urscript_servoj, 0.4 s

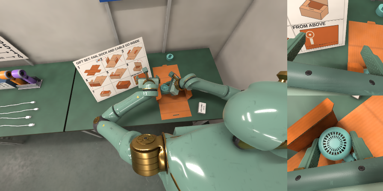R joints 58 12 -68 100 65 -74 -151, 477 110 42, 27 61 -75, 92 -40 0, 56. L joints 47 48 -50 133 48 -105 -88, 522 214 126, 78 3 -62, -2 -100 -7, 110. Torso joints 270. Base. Camera 78 227 804, 43 2 -90, -7 -100 -6
servoj([1.0089, 0.2177, -1.1943, 1.7389, 1.1288, -1.2955, -2.6379]) # right
rq_move(124) # right
servoj([0.8141, 0.8325, -0.8720, 2.3279, 0.8293, -1.8397, -1.5438]) # left
rq_move(0) # left
set_torso([0.270])
set_base([0.000, 0.000, 0.0000])

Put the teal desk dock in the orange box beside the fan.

servoj([1.0089, 0.2159, -1.1927, 1.7219, 1.1256, -1.2838, -2.6473]) # right
rq_move(89) # right
servoj([0.8137, 0.8331, -0.8720, 2.3275, 0.8286, -1.8380, -1.5447]) # left
set_base([0.000, 0.000, 0.0001])
